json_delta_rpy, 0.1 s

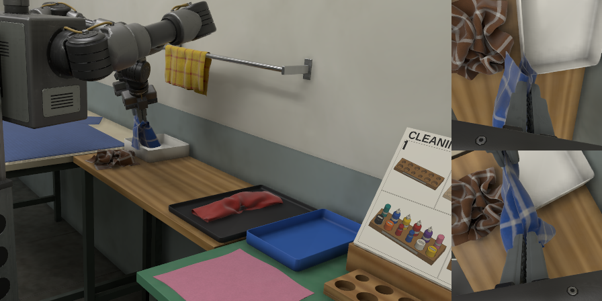R 514 -18 187, 41 24 -88, 80 -56 22, 3. L 574 72 189, 16 -17 -97, 80 -55 23, 4. Base. Camera -820 -1267 598, 80 53 -27, 57 -82 5

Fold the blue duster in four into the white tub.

{"right": {"position": {"x": 10.3, "y": 6.1, "z": 1.1}, "rotation": {"roll": -1.1, "pitch": -1.2, "yaw": 2.0}, "grip": 0.04}, "left": {"position": {"x": 7.7, "y": 6.8, "z": 1.0}, "rotation": {"roll": -1.3, "pitch": -1.4, "yaw": 1.4}, "grip": 0.02}}
